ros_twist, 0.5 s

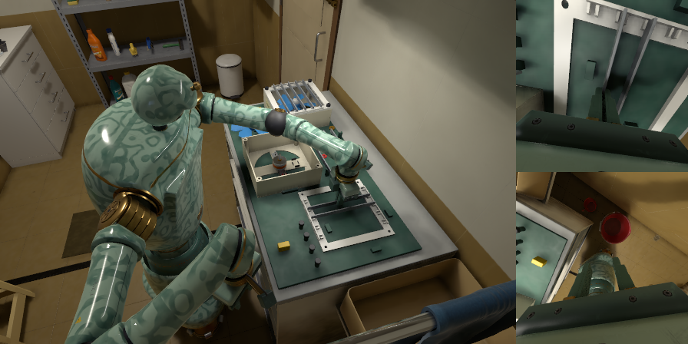R 391 -340 995, 0 0 -100, -41 -91 0, 38. L 647 61 857, 0 0 -100, 37 -93 0, 3. Base. Camera 487 -575 1659, -12 67 -73, 99 14 -4

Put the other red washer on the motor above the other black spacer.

right_twist: {linear: {x: 0.000, y: 0.000, z: 0.000}, angular: {x: 0.00, y: 0.00, z: 0.00}}
right_gripper: {position: 0.038}
left_twist: {linear: {x: 0.000, y: 0.001, z: 0.011}, angular: {x: 0.00, y: 0.00, z: 0.00}}
left_gripper: {position: 0.020}
cmd_vel: {linear: {x: 0.000, y: 0.000}, angular: {z: 0.000}}
